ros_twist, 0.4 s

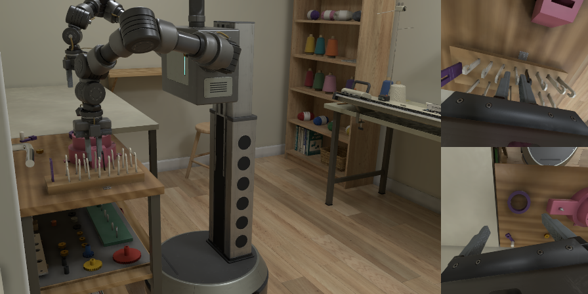R 458 -328 219, 0 0 -100, -24 97 0, 110. L 518 226 79, 0 0 -100, -100 2 0, 19. Base. Camera 807 1631 531, -45 -85 -29, -88 47 2

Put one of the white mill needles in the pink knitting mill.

right_twist: {linear: {x: 0.000, y: 0.000, z: 0.000}, angular: {x: 0.00, y: 0.00, z: 0.00}}
right_gripper: {position: 0.110}
left_twist: {linear: {x: 0.000, y: 0.000, z: 0.001}, angular: {x: 0.00, y: 0.00, z: 0.00}}
left_gripper: {position: 0.000}
cmd_vel: {linear: {x: 0.000, y: 0.000}, angular: {z: 0.000}}
